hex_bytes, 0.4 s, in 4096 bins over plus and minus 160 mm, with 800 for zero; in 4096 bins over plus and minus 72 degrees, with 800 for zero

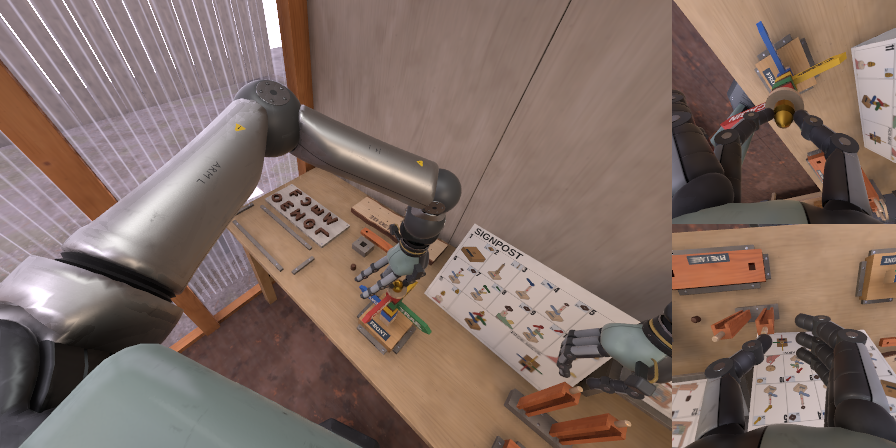R 467 545 128, -19 98 -5, -69 -10 72, 27, tips 0 -23 145, 23 21 147, 0 22 147, -23 22 147. L 160 577 339, -3 100 -1, 98 3 18, 22, tips 0 21 146, 23 -102 129, 0 -19 148, -23 -99 132. Base. Camera 835, 0 73 69, 100 0 0

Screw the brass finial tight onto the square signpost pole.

800800800800800800C82800800800800800800800800800800800800800800800800800800FD48007867E580086D8598008917D780084F840800800800
